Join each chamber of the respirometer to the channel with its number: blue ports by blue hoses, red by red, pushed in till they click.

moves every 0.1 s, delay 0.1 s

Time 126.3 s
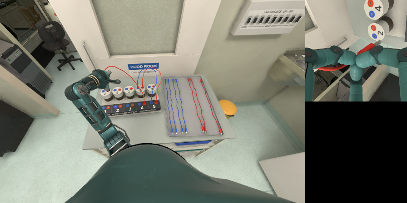C554 R432619374487572569439548438002t500491638i508504632m491505638e462630287 E492554

R501530545511503508500
R503537540510502508500
R505544532509501508500
R506549524508501508500
R507553518507500507500
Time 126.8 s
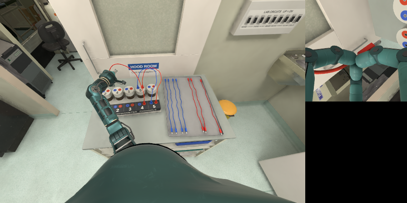C554 R432634397481555581429549450002t500492638i507504632m491505638e467630290 E492554

R506552514505499507500
R506543510504498506500
R504531507502498504500
R502517504501499502500i498499499m511493492
Rt500507495i501501501m508495494
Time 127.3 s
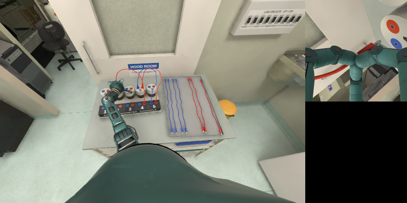C554 R434658405474546585425545452002t500492638i507504632m491505638e470631291 E492554

Rt500506496i502501502m507496495
Ri502501501
hold
hold
R501504500500499499500
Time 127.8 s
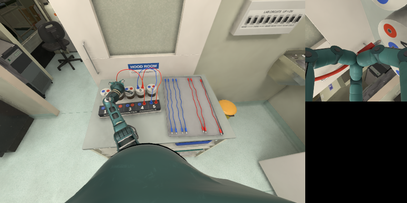C554 R434659405473545585425545453003t500491638i509505634m491505638e470631292 E492554

R500508500501499498500
R500509500501499497500
R500507500501498497500
R500507500
R501506500
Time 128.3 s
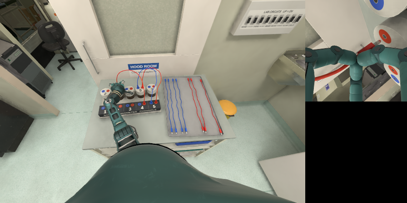C554 R434662405473545585427549451003t500491638i510506634m491505638e470630292 E492554

R500505500
R500505500
R500505500
R500505500
R500507500498500499500t500507496i499500500m508495495
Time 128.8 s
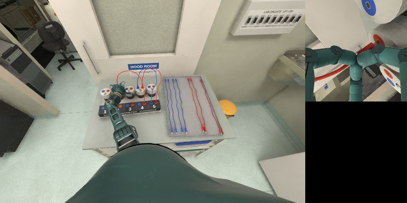C554 R434665405473545585428549451003t500491638i510506634m491505638e470629293 E492554

R501508500496500499500t500508495i498499499m509495493
R501510500493501498500t500509494i497498498m510494492
R501511500489501496500m511493491
R500510500487500496500t500510493i497498498m512493491
R501512499487499496500t500511492i496498497m513492489
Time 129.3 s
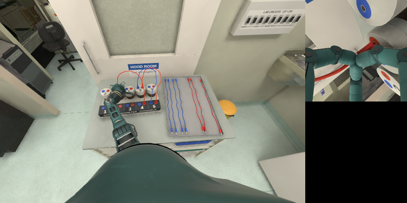C554 R434667406475552581428547448002t500492638i508505633m491505638e469628295 E492554

R501514499488499496500
R501516499489500496500
R502517499491500496500
R502519499493500497500
R502519499
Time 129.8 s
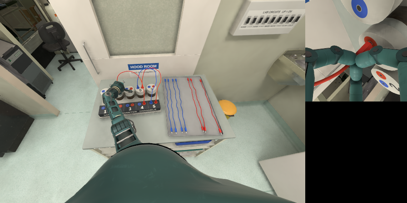C554 R434668406477566571431541440002t500492638i507504632m491505638e467624299 E492554

R502517498
hold
hold
R502513497
R502509497
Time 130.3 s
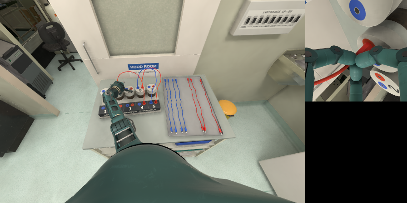C554 R434668406477568570431540439002t500491637i507504632m491505637e467624300 E492554

hold
R502509497
hold
hold
R501504498499500500500t500509493i498499498m512493491
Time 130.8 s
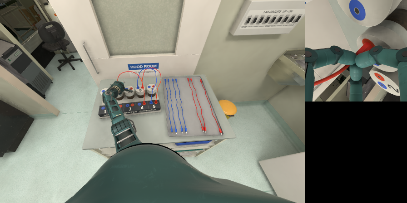C554 R434668406478568570431540439002t500491638i507504632m491505638e468624299 E492554

R500501499t500501496i503502501m504498495
R500499499500500500500t500491499i508505503m495503498
R501497497t500488499i510506504m491505499
R503488491t500488500m490506500
R506479485t500494500m494503501
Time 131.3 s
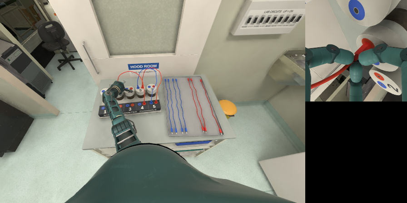C554 R435668404478568569431539439013t500485636i513508635m488507636e469626297 E492554

R509468478498500500500t500499500
R511461473495500499500
R513459470490500496500
R514460469485500495500
R513461467484500495500
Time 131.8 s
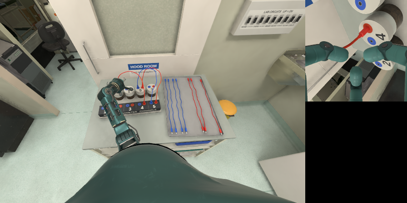C554 R440651392479574564432536436025t500479636i518510636m482510636e472633290 E492554

R513466464486500495500
R512479457491500497500
R511490451497500499500
R511498448500500500500
R515500450501501500500
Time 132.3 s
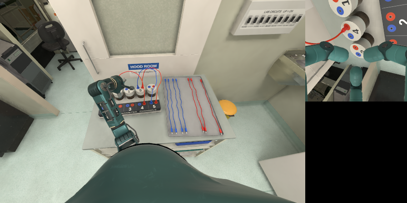C554 R447637370484585549434528430025t500479636i518510636m482510636e472635286 E492554

R528504462499503500500
R541507476496504500500
R550509487494505499500
R552509491494506498500
R552509492494506498500
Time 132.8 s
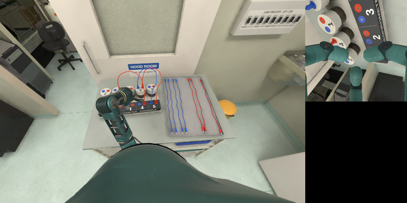C554 R466639351487588546430525433025t500479636i518510636m482510636e483644275 E492554

R552508491494505498500
R552508491494505498500
R551508492494506498500
R551509492494506498500
R552509492495506498500
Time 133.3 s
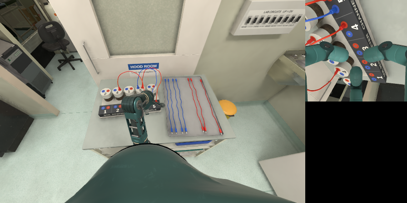C554 R492644347493592538425520437025t500479636i518510636m482510636e492645273 E492554

R552509492495506498500
R551510492495506499500
R550512492495506499500
R549516492494505498500
R547522493494505498500
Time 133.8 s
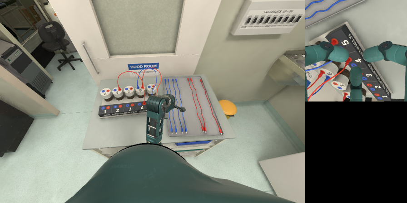C554 R523650342499596528418515444025t500479636i518510636m482510636e503646271 E492554

R545527493494505499500
R542530493494505500500
R539533494494505500500
R537536494495504499500
R535536494495504499500
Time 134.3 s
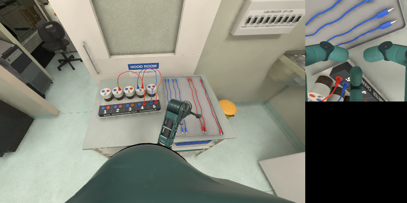C554 R544664338501598518414510450025t500479636i518510636m482510636e508647268 E492554

R529530495496503500500
R521522497498502500500
R511511498
R503503499500501499500
hold
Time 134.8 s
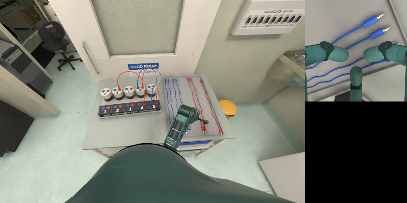C554 R558678335501599512412507453025t500479636i518510636m482510636e511647267 E492554

hold
hold
hold
R500507506503500500500
R499516512508499501500
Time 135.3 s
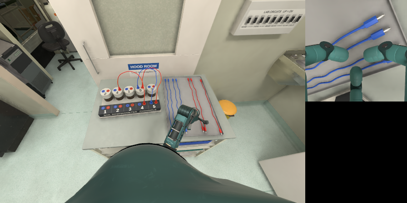C554 R558678336502599512412508454025t500479636i518510636m482510636e511647267 E492554

R499524517512499501500
R500527519513499500500
R499526515511499500500
R499522508507500500500
R500519504503500500500
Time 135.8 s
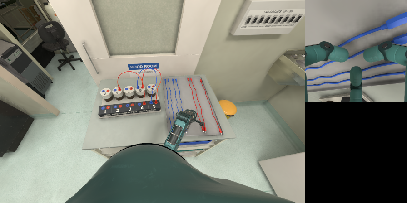C554 R557690344500596530412515454025t500479636i518510636m482510636e509648262 E492554

R501516501
R506509501
R511503502
R514500504
R514498503
